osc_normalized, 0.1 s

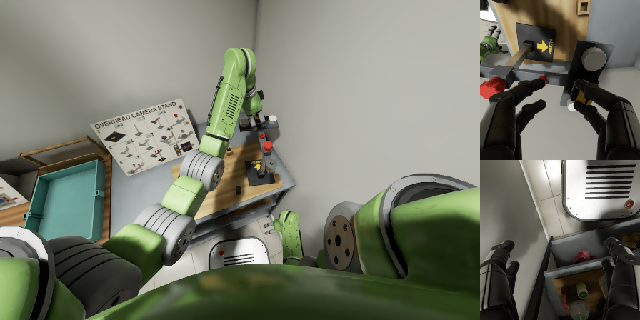R 216 -249 647, 0 0 -100, 0 100 0, 126, tips 18 -74 147, 18 74 147, -18 74 147, -18 -74 147. L 570 -138 1176, 8 -28 -96, 99 15 3, 43, tips 19 30 147, 18 -29 147, -18 -29 147, -18 29 147. Base. Head -7 59. Camera 101 -10 1659, 51 -7 -86, -13 -99 0

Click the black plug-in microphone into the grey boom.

[0.000, 0.000, 0.000, 0.000, 0.000, 0.000, -1.00, 0.000, 0.000, 0.000, 0.000, 0.000, 0.000, 0.000, 0.000, 0.000, 0.000, 0.000, 0.000, -0.110, 0.068, -0.071, 0.011, 0.007, 0.082, 0.32, 0.000, 0.000, 0.000, 0.000, 0.000, 0.000, 0.000, 0.000, 0.000, 0.000, 0.000, 0.000, 0.000, 0.000, 0.000, 0.000, 0.000]
